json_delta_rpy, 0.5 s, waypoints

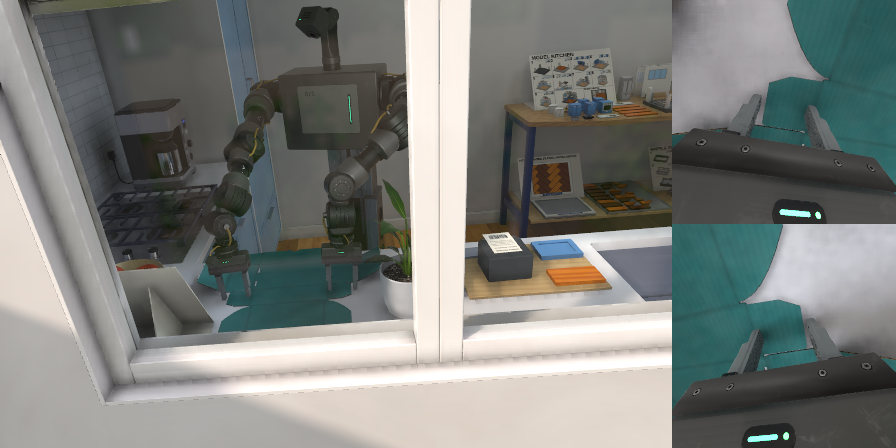R 727 -136 16, 14 11 -98, 28 -96 -7, 60. L 642 157 16, 19 -1 -98, 29 -96 6, 60. Base. Camera 1764 535 779, -85 -29 -43, -28 96 -9

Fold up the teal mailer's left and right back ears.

{"right": {"position": {"x": -1.3, "y": 8.2, "z": -2.4}, "rotation": {"roll": 0.0, "pitch": 0.0, "yaw": -0.1}}, "left": {"position": {"x": 1.8, "y": -8.1, "z": -2.6}, "rotation": {"roll": -0.1, "pitch": 0.1, "yaw": 0.1}}}
